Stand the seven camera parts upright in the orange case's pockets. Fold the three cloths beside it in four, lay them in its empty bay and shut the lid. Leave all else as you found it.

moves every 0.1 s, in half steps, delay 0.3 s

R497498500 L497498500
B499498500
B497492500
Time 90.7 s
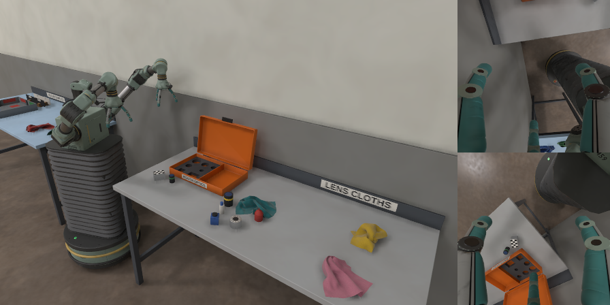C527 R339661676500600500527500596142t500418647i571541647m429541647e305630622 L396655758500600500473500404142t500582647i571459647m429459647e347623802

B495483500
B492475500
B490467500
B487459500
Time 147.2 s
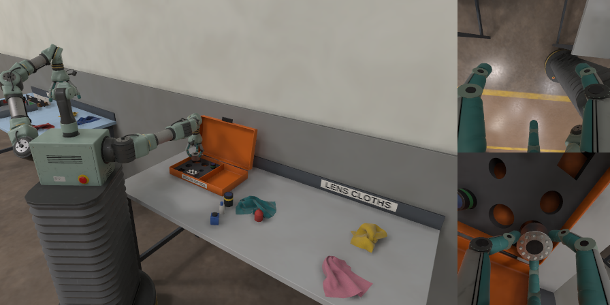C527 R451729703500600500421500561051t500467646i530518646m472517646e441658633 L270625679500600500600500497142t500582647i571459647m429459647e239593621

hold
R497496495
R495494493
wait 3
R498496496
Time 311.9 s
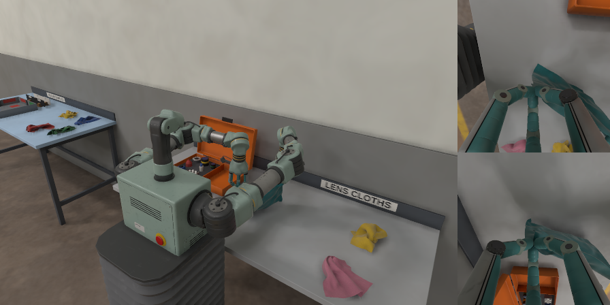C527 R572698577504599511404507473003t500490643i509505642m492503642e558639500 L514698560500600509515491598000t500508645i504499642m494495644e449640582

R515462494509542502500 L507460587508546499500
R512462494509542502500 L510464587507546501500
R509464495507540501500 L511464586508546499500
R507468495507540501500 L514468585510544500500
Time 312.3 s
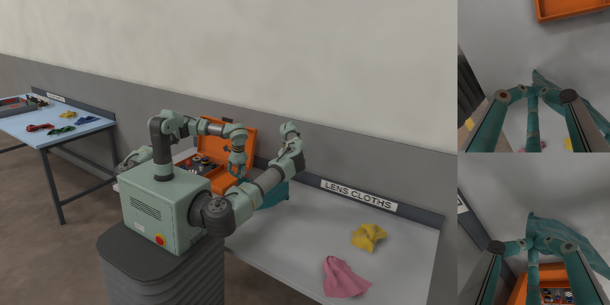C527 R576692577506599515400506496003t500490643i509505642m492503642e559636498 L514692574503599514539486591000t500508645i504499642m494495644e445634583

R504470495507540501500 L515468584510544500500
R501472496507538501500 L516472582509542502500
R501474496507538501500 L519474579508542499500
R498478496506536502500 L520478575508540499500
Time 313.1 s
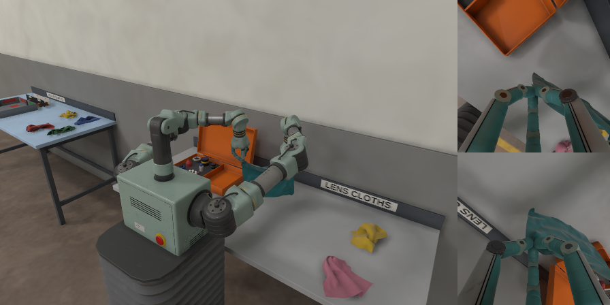C527 R578684577511598518407504537003t500490643i509505642m492503642e560632496 L520684600510598519575480563000t500508645i504499642m494495644e444629582

R491490498506526499500 L518490551506530499500
R490492500504524501500 L518494545506526499500
R492494501504522501500 L516494538506522499500
R492496501503518502500 L512496533506518499500
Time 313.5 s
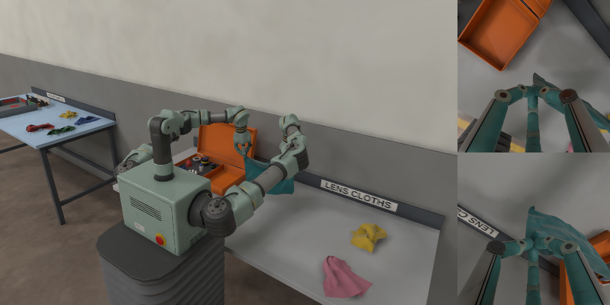C527 R577682577514597520413502550003t500490643i509505642m492503642e560631495 L524682608513597519584479550000t500508645i504499642m494495644e446629581

R493496499503514500500 L510498526504516498500
R494498498502510501500 L506498518503512500500m515511489
R494498498 L504498511
R497498498500504500500
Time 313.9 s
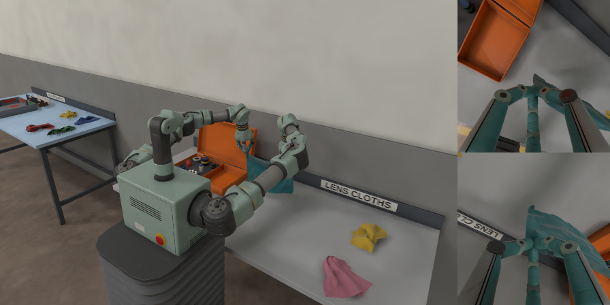C527 R576682578515597520420500560003t500490643i509505642m492503642e560630495 L527682615515597520590478538000t500508645i504499642m494495644e451631579

R497498498
hold
hold
L497498498500502500500
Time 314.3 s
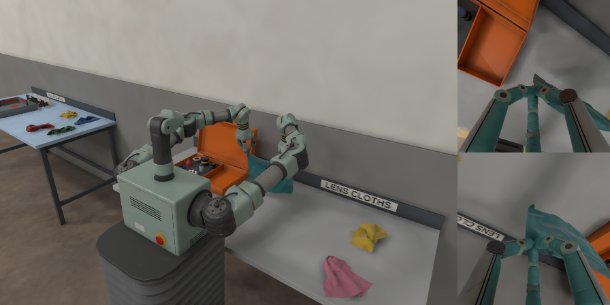C527 R576682578516597520422500562002t500490643i509505642m492503642e560630495 L528682617516597520591478535000t500508645i504499642m494495644e452631578

hold
hold
R493504492 L493506492
R489514488 L489516488
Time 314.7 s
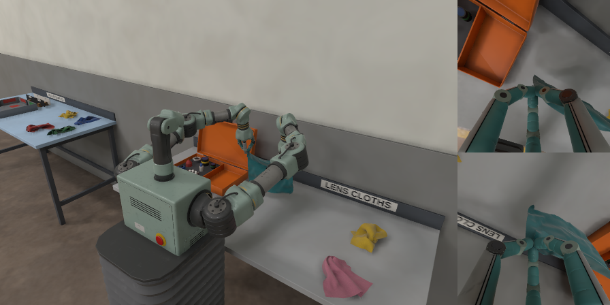C527 R576682578516597520422500562002t500490643i509505642m492503642e560630495 L528682617516597520591478534000t500508645i504499642m494495644e452631578

R484528482499500502500 L482528481499500502500
R479538475498500503500 L479538475496500502500
R475542470496500505500 L475542470495500503500
R470544463495500503500 L472542465495500503500
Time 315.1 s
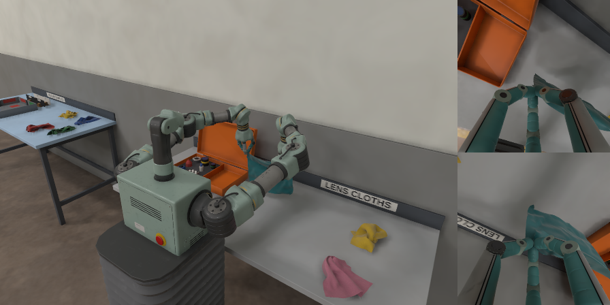C527 R575684577516597520422500562002t500490643i509505642m492503642e561631494 L527684616516597520592478534000t500508645i504499642m494495644e451632580

R464540458493500505500 L465540457493500505500
R460536450492500507500 L460536450492500507500
R456532447491500508500 L454534445491500508500
R455532444491500508500 L454532443491500508500
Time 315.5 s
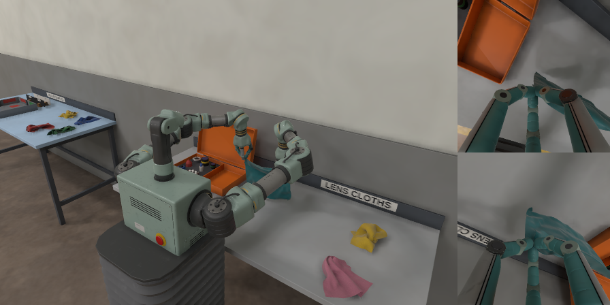C527 R571691572514597517422500562002t500490643i509505642m492503642e565634490 L523691611514597517592481534000t500508645i504499642m494495644e446634583

R454534443491500508500 L452532444489500507500e469524519
R454536443489500507500 L454534443489500507500
R452540441488500508500 L452540441488500508500
R452546441487500510500 L451546440487500510500
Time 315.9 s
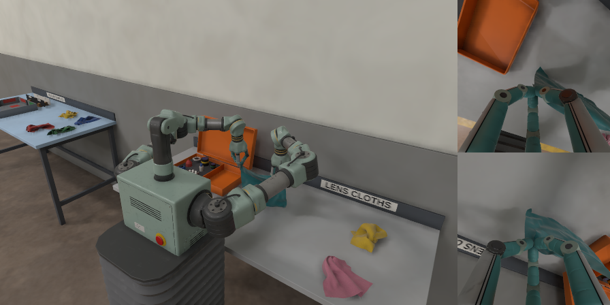C527 R565696564510599513422500562002t500490643i509505642m492503642e569636486 L516696602510599513593486535000t500508645i504499642m495495644e440636586

R451550440487500510500 L451550440487500510500
R452554438487500510500 L451552440487500510500
R451554440487500510500 L451554440487500510500
R452554441488500511500 L451554440487500510500
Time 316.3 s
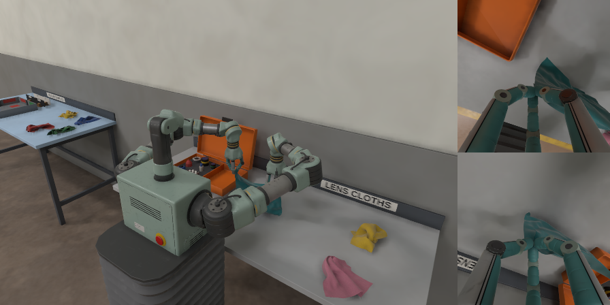C527 R557703555506600507422500562002t500490643i509505642m492503642e571639482 L509703593506600507593492536000t500508645i504499642m495495644e435640589

R452554441487500513500 L451556440487500510500
R452554441487500510500 L452554441487500510500
R452554438487500510500 L452554441488500511500
R451554440487500510500 L452554441488500511500
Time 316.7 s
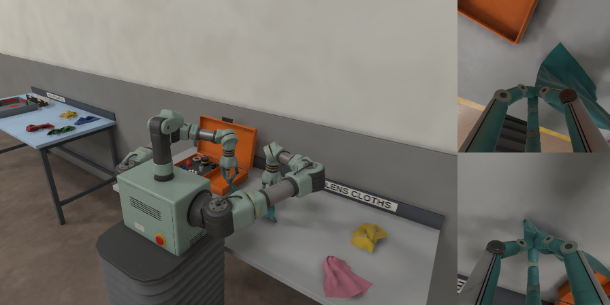C527 R550712545500600500422500562002t500490643i509505642m492503642e574645479 L502712584500600500593500536000t500508645i504499642m495495644e432645591

R451554440487500510500 L451554440486500512500
R451552440487500510500 L451552440486500512500
R452546441487500510500 L452546441487500510500
R454542443488500511500 L454542443488500508500
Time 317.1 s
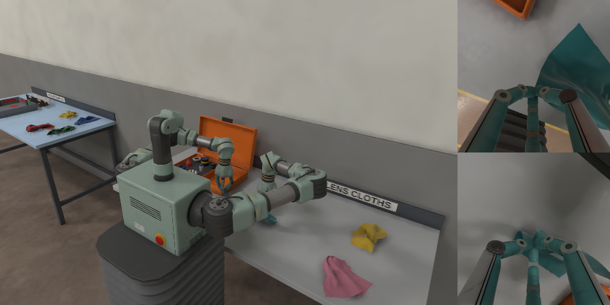C527 R542721536495600493422500562002t500490643i509505642m492503642e575650477 L494721575495600493593507536000t500508645i504499642m495495644e429651592

R455536444490500510500 L455538444488500508500
R455534444490500510500 L454534445490500510500
R455532444488500508500 L454532445490500510500
R457532448488500508500 L456530447491500508500
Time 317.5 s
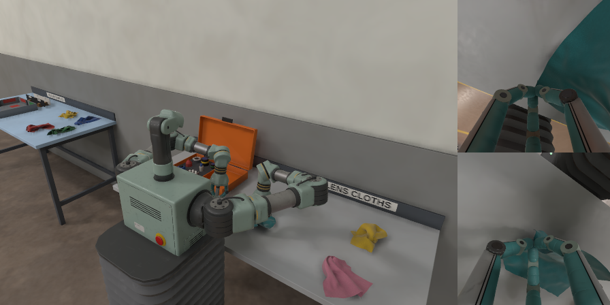C527 R535728527489599487422500562002t500490643i509505642m492503642e576656475 L487728566490599487592515535000t500508645i504499642m495495644e427657593

R464526456 L462526454492500507500
R472520465493500505500 L470520463493500505500
R482510478
L490506487
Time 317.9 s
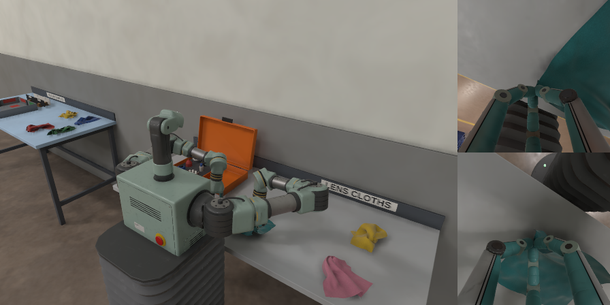C527 R529734519485597481422500562002t500490643i509505642m492503642e577661474 L481734558485597482592521535000t500508645i504499642m495495644e425661593

hold
R497498498
hold
hold
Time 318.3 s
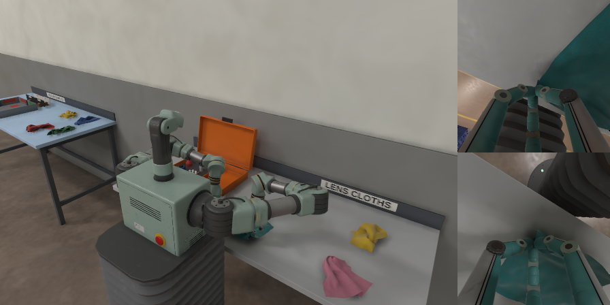C527 R527735516484597480422500562002t500490643i509505642m492503642e577663473 L478735555484597480591522534000t500508645i504499642m495495644e424663593

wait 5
R503502502501500498500 L502500504501500498500
R507504508504500498500 L507504508502500497500
R512510514507500495500 L512508514505500497500
R513512518507500495500 L513512518507500495500
R513514518508500493500 L513514518509500492500
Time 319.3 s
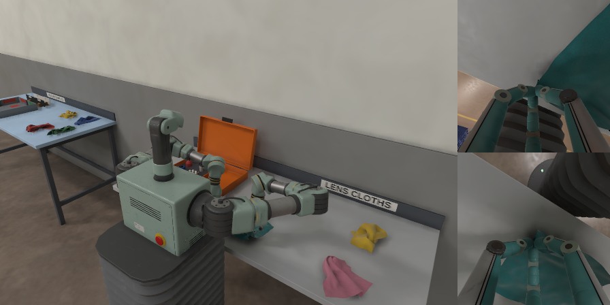C527 R527736517484597480422500562002t500490643i509505642m492503642e577663473 L479736556484597480591522534000t500508645i504499642m495495644e424663593

R513514518509500492500 L513514518510500490500
R513516516513500490500 L512516517513500490500
R513516516516500487500 L513518516514500488500
R512518514516500487500 L512518514516500487500
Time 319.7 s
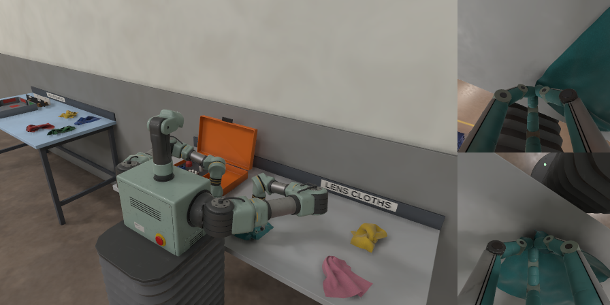C527 R529738519487598483422500562002t500490643i509505642m492503642e577664474 L481738558487598483592518535000t500508645i504499642m495495644e425664593

R510518513516500487500 L511518512516500487500
R508518512514500488500 L508516512514500488500
R507514508512500492500 L507514508512500492500
R505514507511500493500 L505514507508500493500
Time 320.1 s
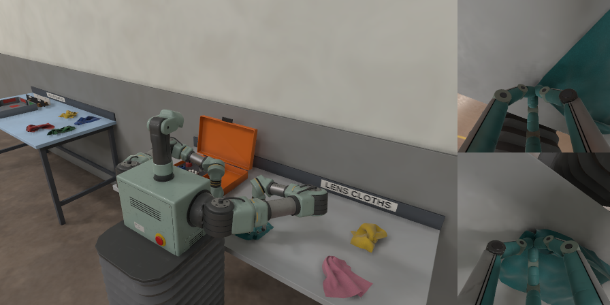C527 R532741523494599492422500562002t500490643i509505642m492503642e577665473 L484741562494599492593509536000t500508645i504499642m495495644e424665593

R502514504508500493500 L503514502508500493500
R502514501507500495500 L502514501507500495500
R500512500505500497500 L500514500507500495500t500488494i489505493m514510490
R500508497 L496508499t500490495i490504494m513509491
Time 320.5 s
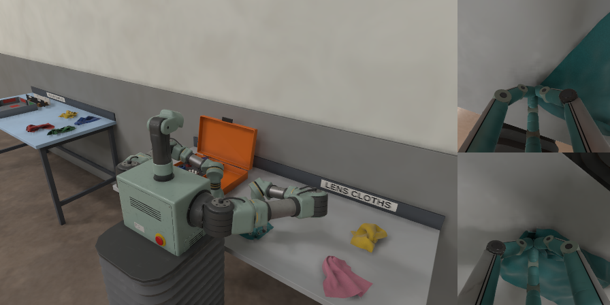C527 R533744524498600498422500562002t500490643i509505642m492503642e577666473 L485744563498600497593503536000t500508645i504499642m495495644e424667592

R499504494502500497500 L494504498i491504495m512509492
R498502493 L493502497t500494496i494502497m508507494
R497502490t500508497i489494494 L491502495t500501500i503497502m499501500
R497500490t500507497m511495494 L490502497t500506502i508494504m493498502
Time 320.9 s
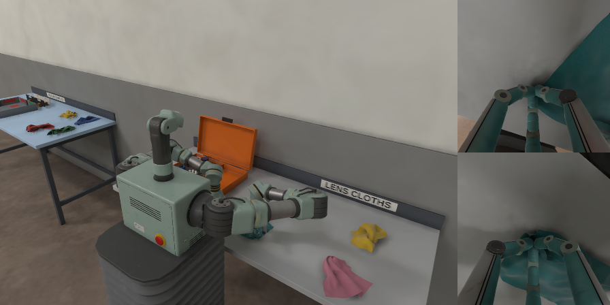C527 R533745524499600500422500562002t500490643i509505642m492503642e577668472 L485745563500600500593500536000t500508645i504499642m495495644e424667592

R497500490i490495495m510495494 L488502496t500508502i509493504m491496502
R497500490t500503498i494496497m506497497 L488502496t500510502i508494503m489495503
R499502489t500495502i503501502m497503502 L488504496t500509502i505497501m489495503
R499502489t500490503i508505504m491506504 L490504497t500511502i506497501m488494503
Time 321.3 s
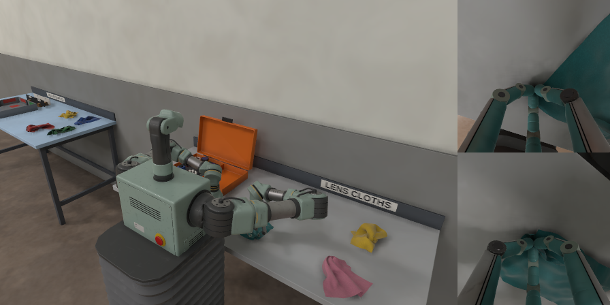C527 R533745523500600500422500562002t500491643i508505642m492503642e577668472 L484745563500600500593500536004t500511645i509495645m492495645e423668593

R499502489t500488503i510506504m489508504 L490504497t500511501i506496500m488493502
R497500490t500486504i513508504m489507503 L490504497t500512501i508495500m488492502
R499502489t500487503i512507503 L489504494t500511501i507496500m488492502
R499502489t500486503i514508503m491506502 L489504494t500509501i504498501m489492502
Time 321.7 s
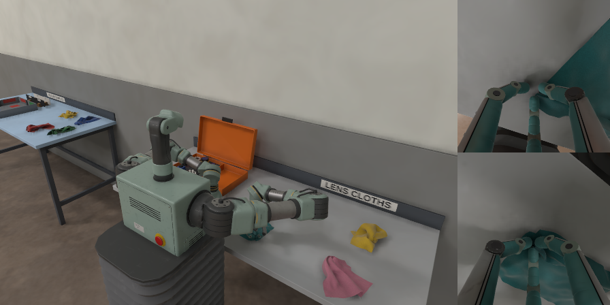C527 R533745522500600500422500562013t500485644i512507644m487507645e577668471 L483745563501600500593499536023t500521646i517491646m483491646e422667593

R499504489t500486502i513507502m492506501 L489504494t500509500i503498500m489491501
R499504489t500492501i513507502m490506501 L489504494t500507500m490492501
R499504489t500493500i513507501m490506500 L489504494t500507500i504497500m491493501
R497504488m491505500 L488504496t500504500i499500500m495497501
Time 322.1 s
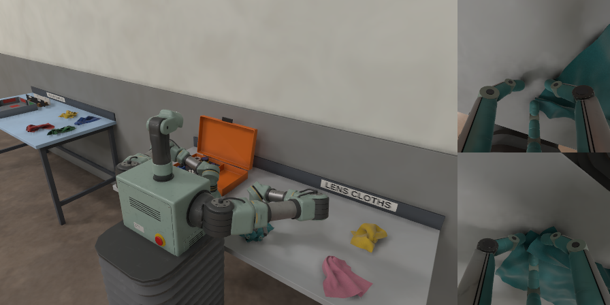C527 R533745521500600501422500562033t500473647i521512646m480512646e577668471 L482745562501600500593499536039t500530646i522487646m475487646e421667593

R497504488t500494500i511506501m491505500 L488504496t500493499i492505498m508504499
R496504489 L488504496t500486497i485509495m516509496
R496504489t500495500i509504501m494503500 L488504496t500484496i484509493m519510494
R496504489 L490502497t500493498i494503497m509505497
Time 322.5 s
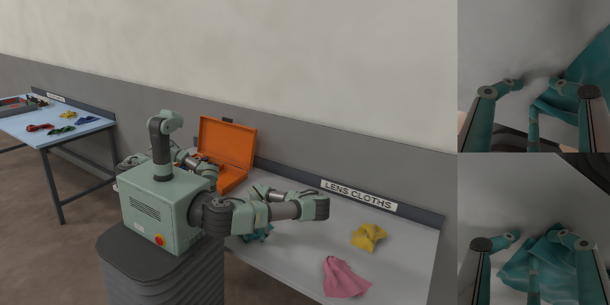C527 R533745520500600501422500562056t500465647i531519646m469518646e578668469 L481745562500600500593500536048t500536646i522487646m469483646e420668593

R497504488i505502501m498501500 L491500495t500505502i510494503m495497502
Rt500500499i503500502m500500501 Lt500513504i520488506m485492505
Rt500501500i502499502m502499501 Lt500513504i519489505m486492505
Rt500503500i501498502m503498500 Lt500513503m490494503
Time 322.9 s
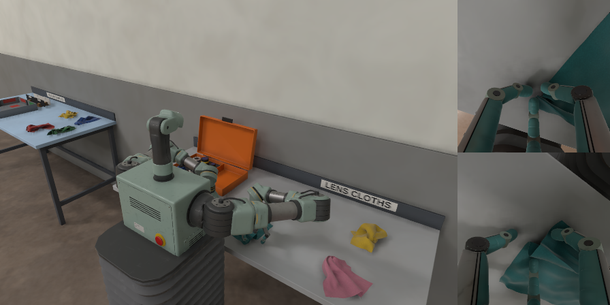C527 R532745519500600501422500562066t500461647i535521646m464521646e578668469 L479746561500600500593500536021t500523643i512493642m484491642e420668593

Rt500504500i500497501m504497500 Lt500510502i508496501m492495502
Ri500497501m504497500 Li506497501
Rt500502500i500496501m504498500 Lm494496501
Ri499496501 Lm495496501
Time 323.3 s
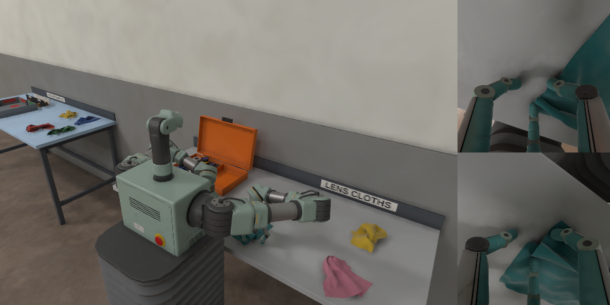C527 R532745518500600501422499562062t500463647i534521647m466519647e578668468 L479745561500600500593500536051t500535646i529483646m472484646e419668593

Ri498496501 Lt500498500i497502500m503501500
Ri498496501m502499500 Lt500493498i492505498m509505498
Ri498496501 Lt500489497i487508496m514508496
Ri498496501 Lt500490497i488507496
